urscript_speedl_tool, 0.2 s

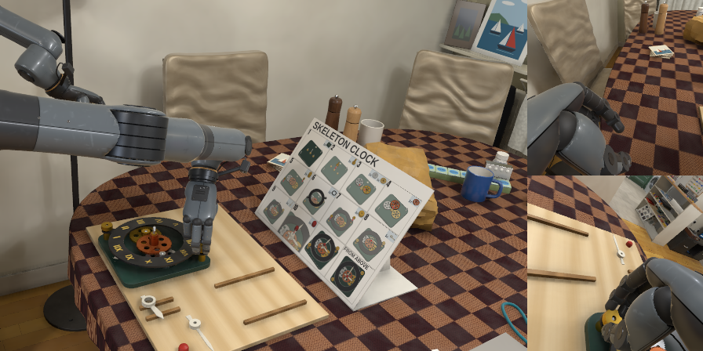R -57 671 989, 2 100 -1, -6 -1 -100, 14, tips 16 31 122, 25 62 124, 6 62 124, -13 42 57. L -365 561 1308, 45 84 -29, -40 -10 -91, 13, tips 16 -26 123, 25 -67 125, 6 -43 74, -13 -40 67. Base. Camera 736, 5 44 90, 99 -11 0

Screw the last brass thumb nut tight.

speedl(in_tool([0.003, 0.000, 0.000, -0.04, 0.01, 1.50]), a=5) # right
rq_move(255) # right
set_thumb([0.000, 0.000, 0.000]) # right
set_index([0.000, 0.000, 0.000]) # right
set_middle([0.000, 0.000, 0.000]) # right
set_ring([0.000, 0.000, 0.000]) # right
speedl(in_tool([0.000, 0.000, 0.000, 0.00, 0.00, 0.00]), a=5) # left
rq_move(219) # left
set_thumb([0.000, 0.000, 0.000]) # left
set_index([0.000, 0.000, 0.000]) # left
set_middle([0.000, 0.000, 0.000]) # left
set_ring([0.000, 0.000, 0.000]) # left
set_base([0.000, 0.000, 0.00])
